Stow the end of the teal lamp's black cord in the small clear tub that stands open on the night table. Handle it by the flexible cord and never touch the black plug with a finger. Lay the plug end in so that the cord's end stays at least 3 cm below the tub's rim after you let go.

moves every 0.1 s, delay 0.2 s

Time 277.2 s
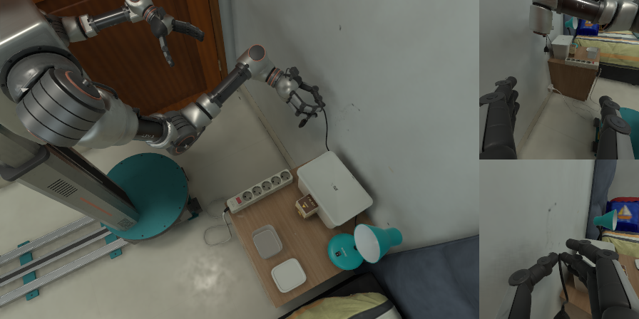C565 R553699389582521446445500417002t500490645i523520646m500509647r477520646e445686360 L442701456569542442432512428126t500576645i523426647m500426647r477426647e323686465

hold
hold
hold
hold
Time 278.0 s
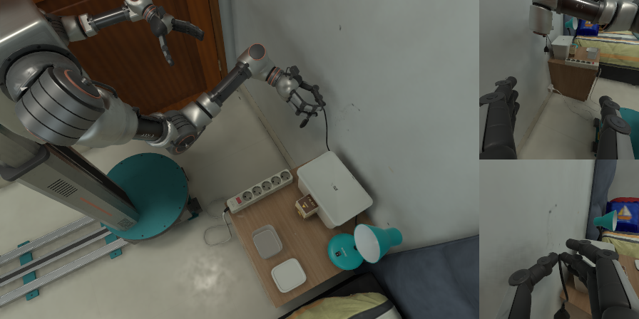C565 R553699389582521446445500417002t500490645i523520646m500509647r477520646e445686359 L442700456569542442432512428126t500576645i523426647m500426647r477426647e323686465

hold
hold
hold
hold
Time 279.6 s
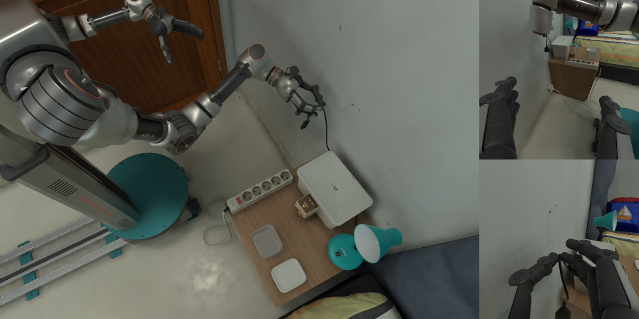C565 R553699389582521446445500417002t500490645i523520646m500509647r477520646e445686359 L442700456569542442432512428126t500576645i523426647m500426647r477426647e323686465

hold
hold
hold
hold
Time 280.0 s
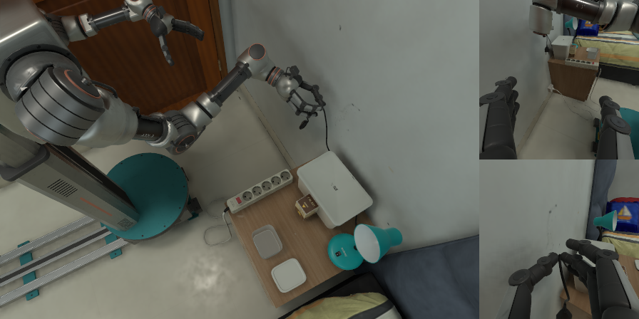C565 R553699389582521446445500417002t500490645i523520646m500509647r477520646e445686359 L442700456569542442432512428126t500576645i523426647m500426647r477426647e323686465

hold
hold
hold
hold
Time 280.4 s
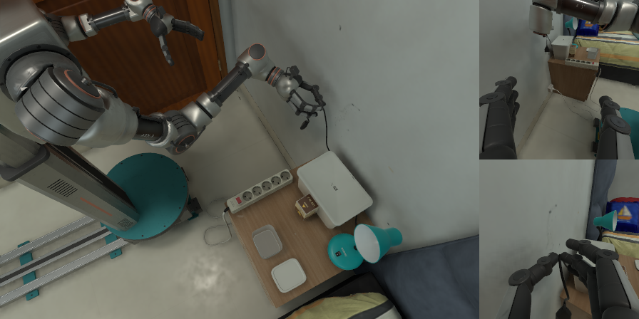C565 R553699389582521446445500417002t500490645i523520646m500509647r477520646e445686359 L442700456569542442432512428126t500576645i523426647m500426647r477426647e323686465

hold
hold
hold
hold
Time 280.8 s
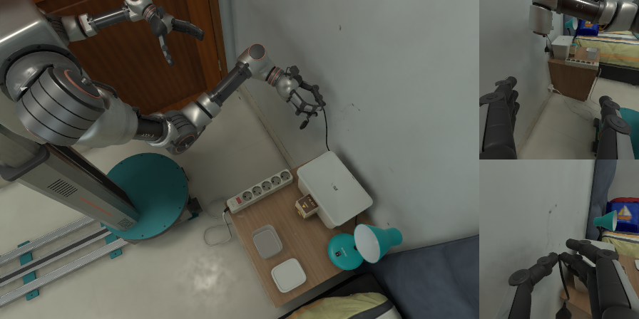C565 R553699389582521446445500417002t500490645i523520646m500509647r477520646e445686359 L442700456569542442432512428126t500576645i523426647m500426647r477426647e323686465

hold
hold
hold
hold
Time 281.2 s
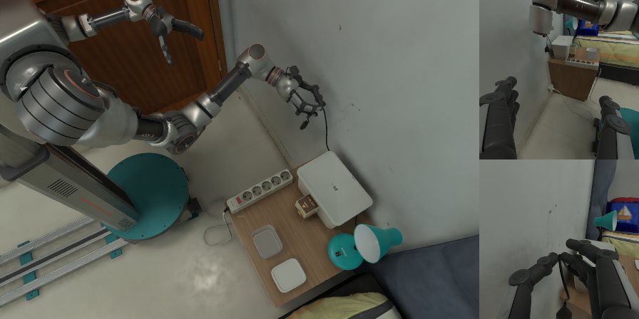C565 R553699389582521446445500417002t500490645i523520646m500509647r477520646e445686359 L442700456569542442432512428126t500576645i523426647m500426647r477426647e323686465

hold
hold
hold
hold
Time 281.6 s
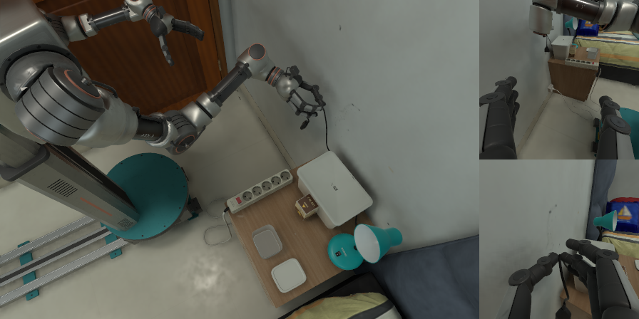C565 R553699389582521446445500417002t500490645i523520646m500509647r477520646e445686359 L442700456569542442432512428126t500576645i523426647m500426647r477426647e323686465

hold
hold
hold
R501498498
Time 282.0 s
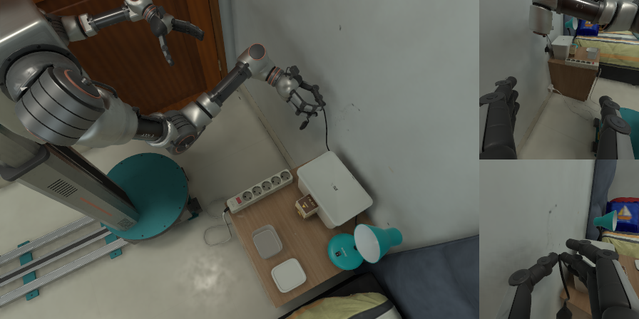C565 R553699389582521446445500417002t500490645i523520646m500509647r477520646e445686359 L442700456569542442432512428126t500576645i523426647m500426647r477426647e323686465

R503497495501500501500
R506496492
R508494490501500502500
R511493487502500503500
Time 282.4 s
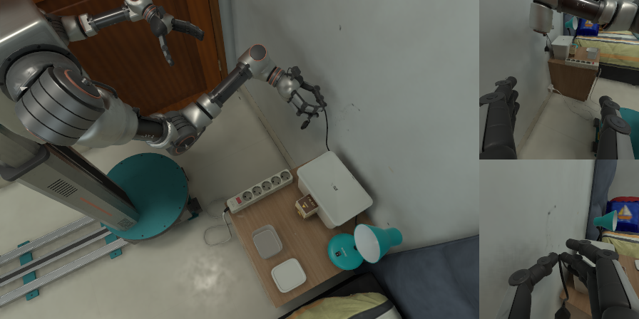C565 R554698388581522446445500417002t500490645i523520646m500509647r477520646e445686359 L442700456569542442432512428126t500576645i523426647m500426647r477426647e323686465

R513491483502500503500
R515490480502500503500
R516489477502500504500
R517488475503500504500
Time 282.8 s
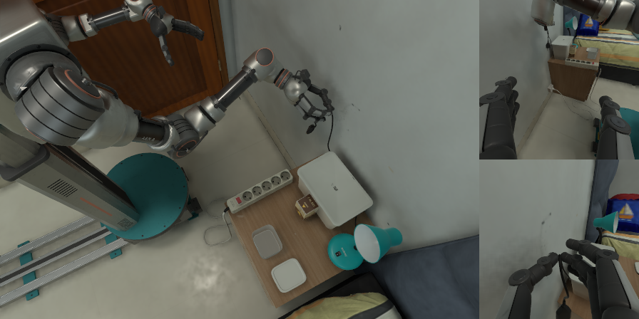C565 R558695382581526447445500417002t500490645i523520646m500509647r477520646e447686357 L442700456569542442432512428126t500576645i523426647m500426647r477426647e323686465

R518488474503500504500e512500487
R518488473503500505500e514500487
R517488472503500505500e513499488
R517487472503500505500e513499488
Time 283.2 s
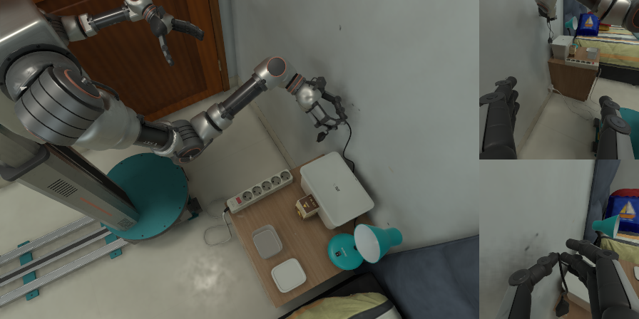C565 R566690370578534448445500417002t500490645i523520646m500509647r477520646e451686352 L442700456569542442432512428126t500576645i523426647m500426647r477426647e323685465

R517486471503500505500
R517486470503500505500
R517484469503500505500
R517482468502500505500
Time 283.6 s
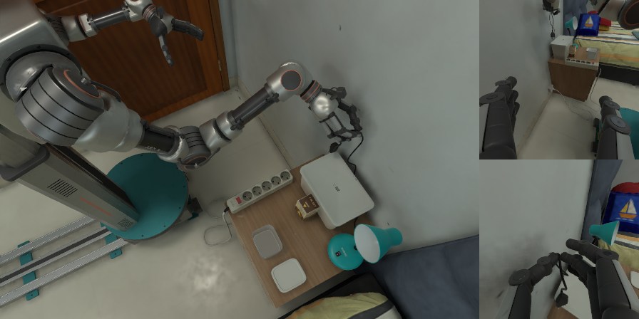C565 R572685359576541450445500417002t500490645i523520646m500509647r477520646e457686346 L442700456569542442432512428126t500576645i523426647m500426647r477426647e323686465

R518480469502500505500
R518478468502500505500
R518478467502500505500
R518476468502500505500
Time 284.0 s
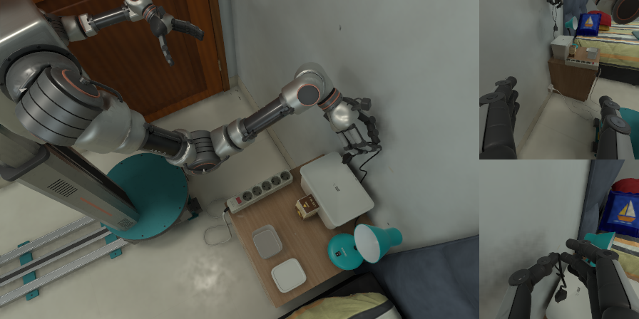C565 R580676343572550452445499417002t500490645i523520646m500509647r477520646e465683342 L442700456569542442432512428126t500576645i523426647m500426647r477426647e323686465

R517475468502501504500
R515475469502501504500e524485486
R514475471501500504500
R511476474501500504500
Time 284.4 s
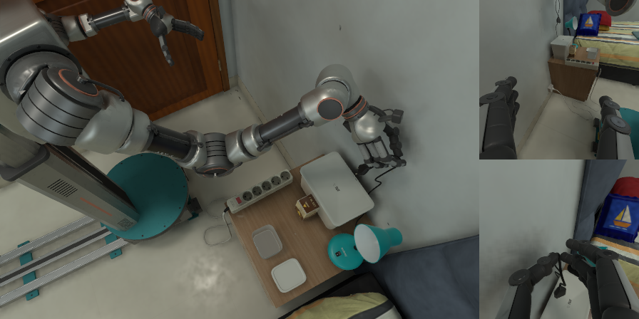C565 R587666328568556453444498417001t500490645i523520646m500509647r477520646e475678337 L442700456569542442432512428126t500576645i523426647m500426647r477426647e323686465

R507477476502500504500
R502478479502500503500e513489501 L500500500
R497482481501501503500e507492510
R491487484501502503500e501496514
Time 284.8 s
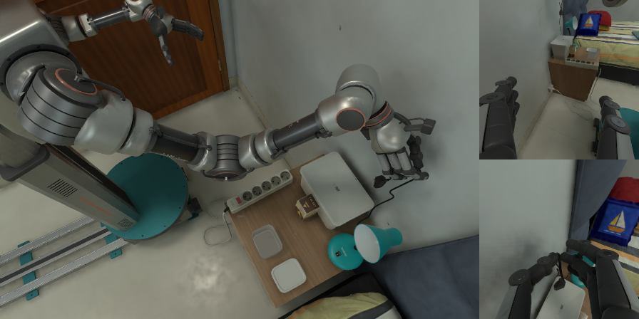C565 R591657318565561454444497417001t500490645i523520646m500509647r477520646e485671331 L442700456569542442432512428126t500576645i523426647m500426647r477426647e323686465

R485492486500502503500e497500514
R479498487500502503500e492505514
R474502487500503503500e487507517
R470507489500503503500e483511513
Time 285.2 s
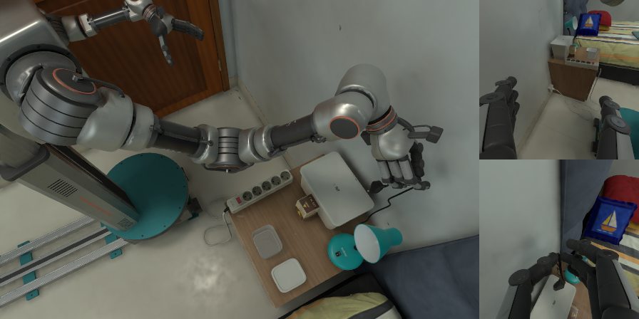C565 R585651310561565454443496418001t500490645i523520646m500509647r477520646e486669336 L442700456569542442432512428126t500576645i523426647m500426647r477426647e323686465

R467512490500503503500e479514514
R465517490500503503500e475515516
R464522491500503503500e471517510
R464525491500503503500
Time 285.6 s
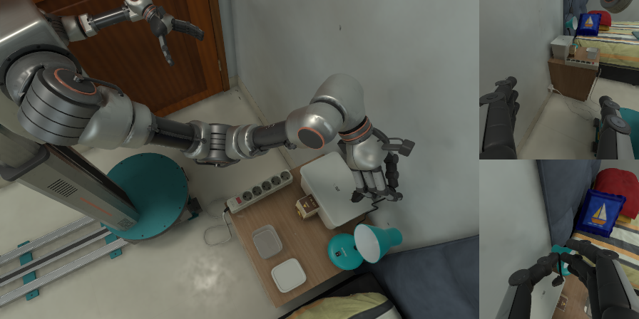C565 R571655306557568453440494420001t500490645i523520646m500509647r477520646e479674343 L442700456569542442432512428126t500576645i523426647m500426647r477426647e323686465

R463528490500502503500
R463530490501502503500
R463532490
R463535490500501503500
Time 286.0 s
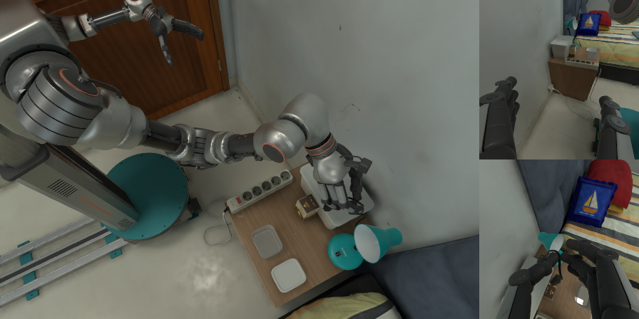C565 R557665303553570452438493422001t500490645i523520646m500509647r477520646e465682345 L442700456569542442432512428126t500576645i523426647m500426647r477426647e323685465

R463536489
R464535488500500502500
R466534488501500502500
R469532489501501502500e458509485
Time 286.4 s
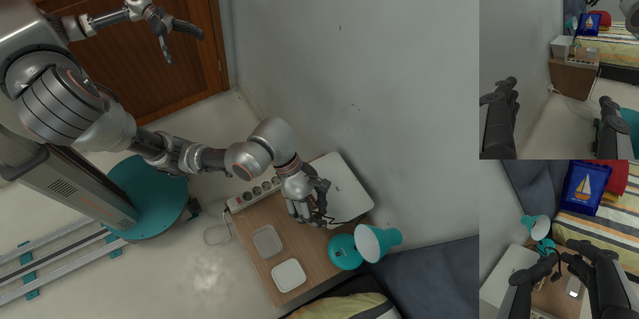C565 R540680299550572451437491422001t500490645i523520646m500509647r477520646e446690344 L442700456569542442432512428126t500576645i523426647m500426647r477426647e323685465

R471530490500501502500
R476526490500500502500
R480522491
R485517493e477502486
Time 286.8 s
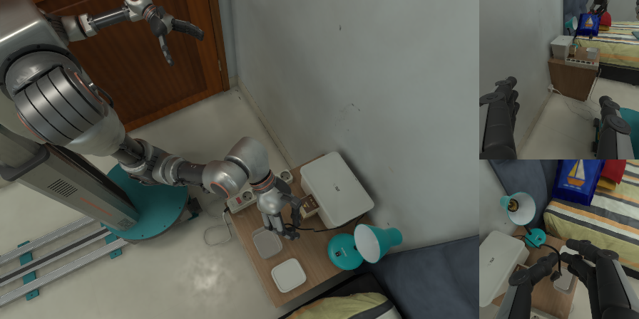C565 R525695294548573452437490423001t500490645i523520646m500509647r477520646e426694339 L442700456569542442432512428126t500576645i523426647m500426647r477426647e323685465

R488513495e481502479
R492509496e487501484
R495506497
hold
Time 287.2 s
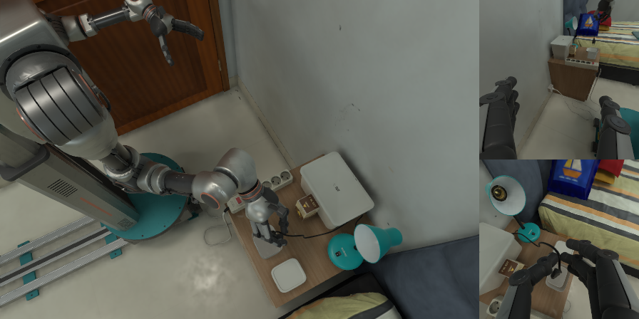C565 R518702291547574452438489423001t500490645i523520646m500509647r477520646e415695334 L442700456569542442432512428126t500576645i523426647m500426647r477426647e323686465

hold
R500500500
hold
hold
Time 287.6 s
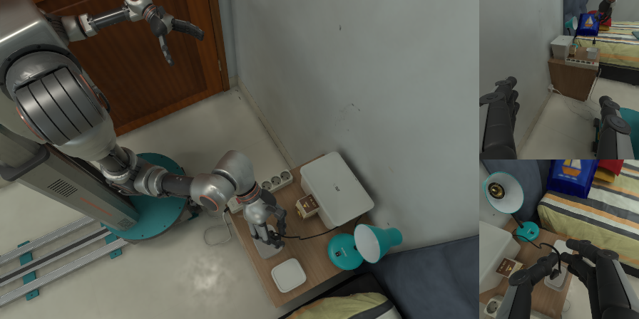C565 R518703291548574452438490423001t500490645i523520646m500509647r477520646e413695332 L442700456569542442432512428126t500576645i523426647m500426647r477426647e323686465

hold
hold
hold
hold
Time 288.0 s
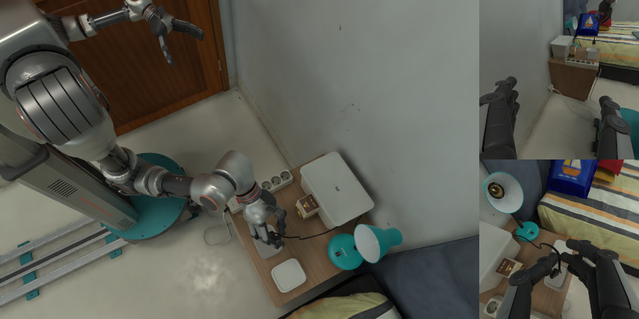C565 R517703291547574452438490423001t500490645i523520646m500509647r477520646e413695332 L442700456569542442432512428126t500576645i523426647m500426647r477426647e323686465

hold
hold
hold
hold
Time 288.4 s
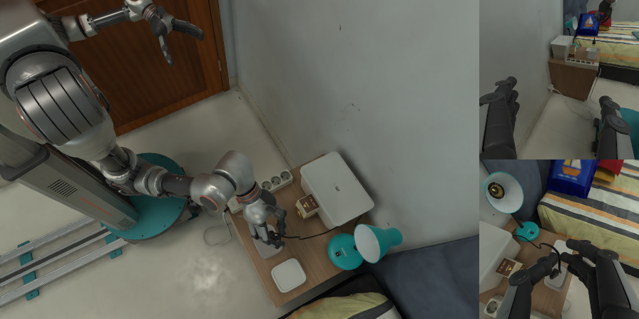C565 R517703291547574452438490423001t500490645i523520646m500509647r477520646e413695332 L442700456569542442432512428126t500576645i523426647m500426647r477426647e323686465

R497507498500504500500
R494515495500508500500e494499500
R492519495500509500500e491499491
R491520497500508500500e489499487
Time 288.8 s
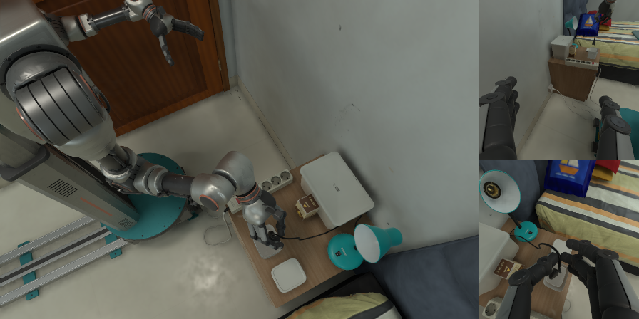C565 R517706290545574450434490425001t500490645i523520646m500509647r477520646e413695333 L442700456569542442432512428126t500576645i523426647m500426647r477426647e323686465

R490520500500505500500e486499486
R489518504e484498491
R488517506e483497490
R487516506e483497485
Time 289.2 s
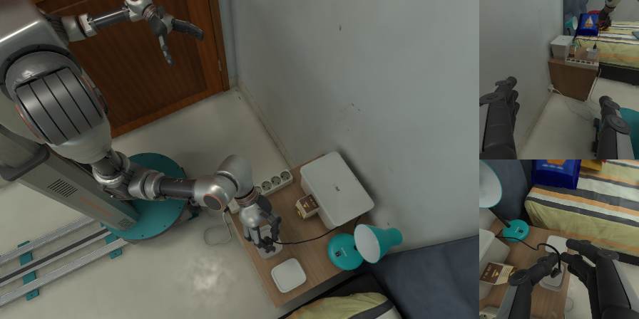C565 R512714289541573446428490432001t500490645i523520646m500509647r477520646e408694328 L442700456569542442432512428126t500576645i523426647m500426647r477426647e323685465

R488517505e485497481
R490517504e488497481
R493516503e492497488
R497515502
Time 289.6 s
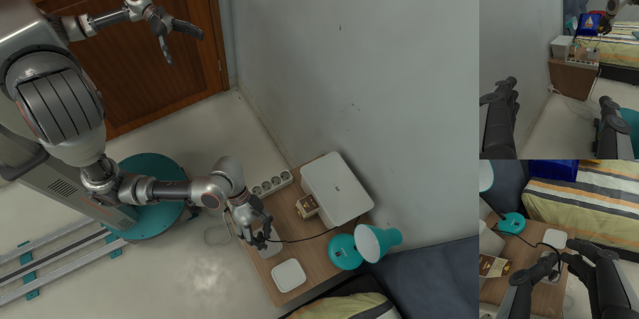C565 R508721292541573446428490432001t500490645i523520646m500509647r477520646e400693323 L442700456569542442432512428126t500576645i523426647m500426647r477426647e323686465

R503514500
R507512497
R512508495
R515505495
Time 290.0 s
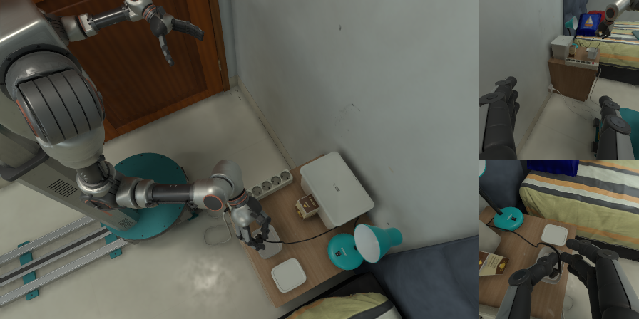C565 R507728292541574446428490432001t500490645i523520646m500509647r477520646e398692320 L442700456569542442432512428126t500576645i523426647m500426647r477426647e323686465

R515504495
R515505495e515503505
R515506495e514503507
R514508495
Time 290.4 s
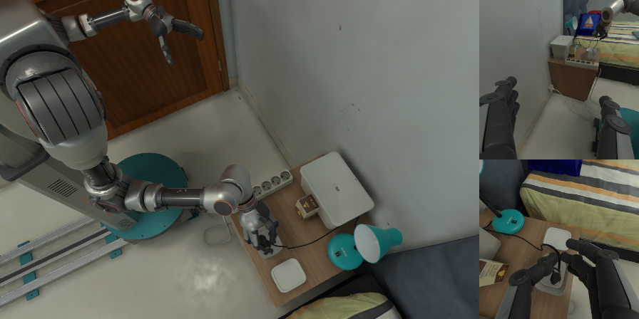C565 R512730290541574446428490432001t500490645i523520646m500509647r477520646e404693318 L442700456569542442432512428126t500576645i523426647m500426647r477426647e323686465

R513509495
R513510495
R510512497
R507514497
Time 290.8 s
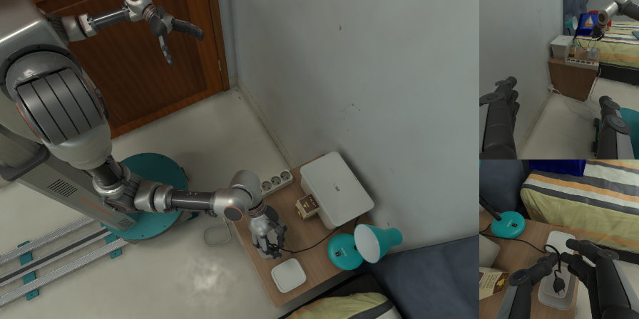C565 R519734287541574446428490432001t500490645i523520646m500509647r477520646e410695319 L442700456569542442432512428126t500576645i523426647m500426647r477426647e323686465

R505515498
R503515499
R501513500
R500511500
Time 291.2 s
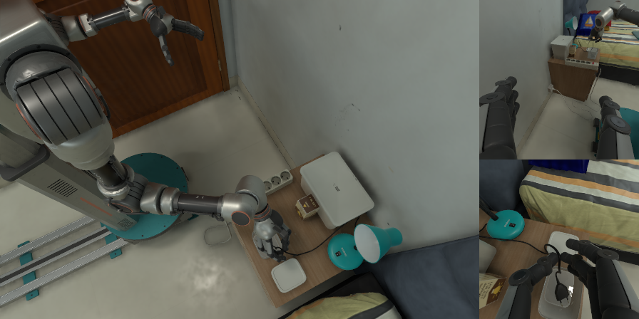C565 R522741286540574446428490432001t500490645i523520646m500509647r477520646e413695318 L442700456569542442432512428126t500576645i523426647m500426647r477426647e323686465

hold
R500502500
hold
hold
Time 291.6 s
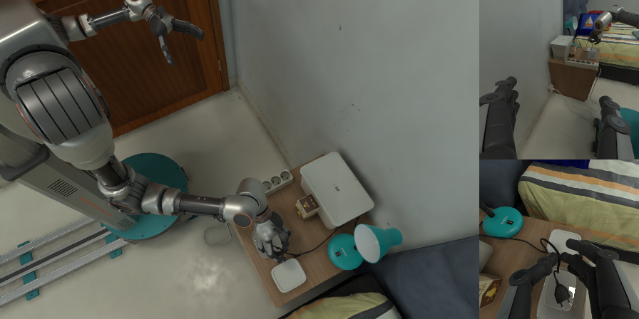C565 R522744286541574446428490432001t500490645i523520646m500509647r477520646e414695318 L442700456569542442432512428126t500576645i523426647m500426647r477426647e323686465

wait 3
Rt500492500i500496500m500507500r500496500
Rt500484499i500502500m500515499r500501500
R500501500t500476498i500508500m500522499r500507500
Rt500479499i500514500m500520500r500514500
Rt500481500i500517500m500518500r500518500
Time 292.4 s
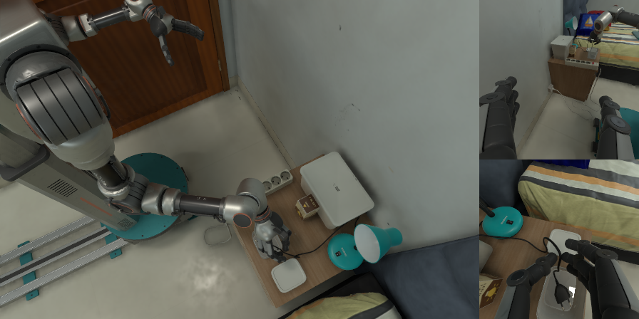C565 R522744286541574446428490432006t500488645i523518646m500511646r477519646e414695318 L442700456569542442432512428126t500576645i523426647m500426647r477426647e323686465

Rt500485500i500516500m500514500r500516500
Rm500509500r500511500
Rt500494500
hold
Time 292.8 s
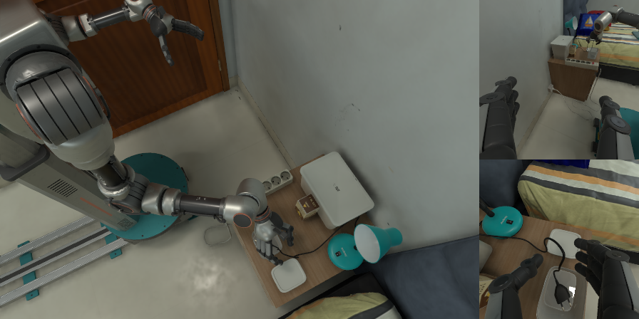C565 R522745286541574446428490432055t500463644i523535646m500536646r477535646e414695318 L442700456569542442432512428126t500576645i523426647m500426647r477426647e323686465

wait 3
R499499501
R494493505
R489485509
R485478513
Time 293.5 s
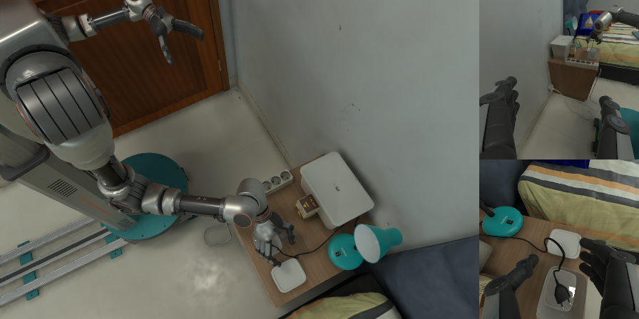C565 R522744286541574446428490432065t500458644i523541646m500541646r477541646e414695318 L442700456569542442432512428126t500576645i523426647m500426647r477426647e323686465

R482474516
R481472517
R481471518
R481472517e486497498
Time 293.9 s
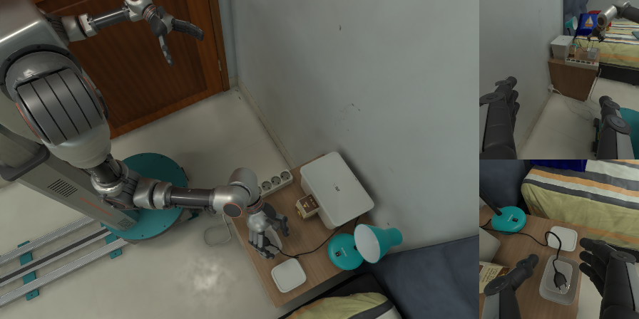C565 R516736292541574446428490432066t500457644i523541646m500541646r477541646e407694322 L442700456569542442432512428126t500576645i523426647m500426647r477426647e323686465

R482474515e488497493
R486480512e492498497
R491487509e496499495
R496494505e499499494
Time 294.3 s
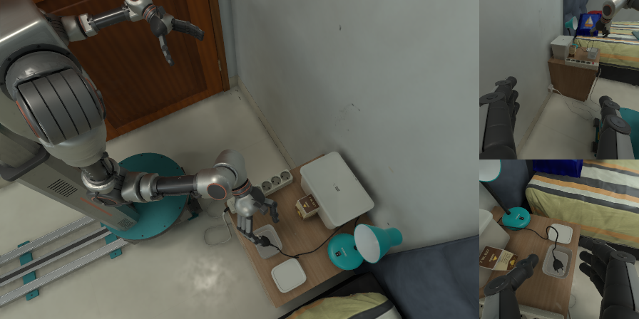C565 R508723300541574446428490432066t500457644i523541646m500541646r477541646e400693323 L442700456569542442432512428126t500576645i523426647m500426647r477426647e323686465

hold
hold
hold
hold
